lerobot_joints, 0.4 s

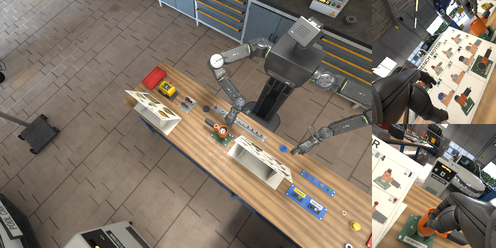R joints 96 36 -120 116 36 -62 114, 513 -87 208, 7 17 -98, 99 -14 4, 0, tips 13 33 104, 14 44 105, 6 37 55, -8 35 49, -18 34 44. L joints 44 99 -80 130 -5 -18 78, 413 346 218, 34 0 -94, -87 37 -31, 58, tips 12 -4 105, 20 -74 106, 5 -75 106, -8 -34 56, -18 -33 50. Torso joints 917. Base. Camera 996 96 1548, -20 -31 -93, -64 76 -12
{"right_j1.pos": 95.8, "right_j2.pos": 35.7, "right_j3.pos": -120.5, "right_j4.pos": 116.4, "right_j5.pos": 35.8, "right_j6.pos": -61.8, "right_j7.pos": 114.4, "right_grip.pos": 0, "right_thumb_x.pos": 12.6, "right_thumb_y.pos": 33.2, "right_thumb_z.pos": 104.3, "right_index_x.pos": 13.8, "right_index_y.pos": 44.4, "right_index_z.pos": 105.3, "right_middle_x.pos": 5.6, "right_middle_y.pos": 37.5, "right_middle_z.pos": 54.6, "right_ring_x.pos": -7.9, "right_ring_y.pos": 35.0, "right_ring_z.pos": 49.0, "right_little_x.pos": -17.9, "right_little_y.pos": 34.3, "right_little_z.pos": 44.0, "left_j1.pos": 44.1, "left_j2.pos": 99.2, "left_j3.pos": -80.3, "left_j4.pos": 130.1, "left_j5.pos": -4.7, "left_j6.pos": -18.2, "left_j7.pos": 77.7, "left_grip.pos": 72, "left_thumb_x.pos": 12.3, "left_thumb_y.pos": -3.9, "left_thumb_z.pos": 104.7, "left_index_x.pos": 20.0, "left_index_y.pos": -74.2, "left_index_z.pos": 105.6, "left_middle_x.pos": 5.3, "left_middle_y.pos": -74.8, "left_middle_z.pos": 105.5, "left_ring_x.pos": -8.4, "left_ring_y.pos": -33.5, "left_ring_z.pos": 55.6, "left_little_x.pos": -18.0, "left_little_y.pos": -33.2, "left_little_z.pos": 50.0, "t1.pos": 916.8, "forward.pos": 0.0, "left.pos": 0.0, "turn_left.pos": 0.0}

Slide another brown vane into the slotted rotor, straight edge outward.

{"right_j1.pos": 95.9, "right_j2.pos": 35.1, "right_j3.pos": -120.6, "right_j4.pos": 106.9, "right_j5.pos": 38.1, "right_j6.pos": -56.3, "right_j7.pos": 110.5, "right_grip.pos": 0, "right_thumb_x.pos": 13.6, "right_thumb_y.pos": 40.8, "right_thumb_z.pos": 101.5, "right_index_x.pos": 14.9, "right_index_y.pos": 36.6, "right_index_z.pos": 102.5, "right_middle_x.pos": 5.7, "right_middle_y.pos": 37.5, "right_middle_z.pos": 54.6, "right_ring_x.pos": -8.0, "right_ring_y.pos": 35.1, "right_ring_z.pos": 48.9, "right_little_x.pos": -17.5, "right_little_y.pos": 33.6, "right_little_z.pos": 44.5, "left_j1.pos": 44.2, "left_j2.pos": 99.3, "left_j3.pos": -80.3, "left_j4.pos": 130.2, "left_j5.pos": -4.8, "left_j6.pos": -18.2, "left_j7.pos": 77.7, "left_grip.pos": 72, "left_thumb_x.pos": 12.4, "left_thumb_y.pos": -3.8, "left_thumb_z.pos": 104.7, "left_index_x.pos": 20.0, "left_index_y.pos": -74.3, "left_index_z.pos": 105.6, "left_middle_x.pos": 5.3, "left_middle_y.pos": -75.0, "left_middle_z.pos": 105.6, "left_ring_x.pos": -8.5, "left_ring_y.pos": -34.0, "left_ring_z.pos": 55.2, "left_little_x.pos": -17.7, "left_little_y.pos": -32.9, "left_little_z.pos": 49.9, "t1.pos": 916.8, "forward.pos": 0.0, "left.pos": -0.1, "turn_left.pos": 0.0}
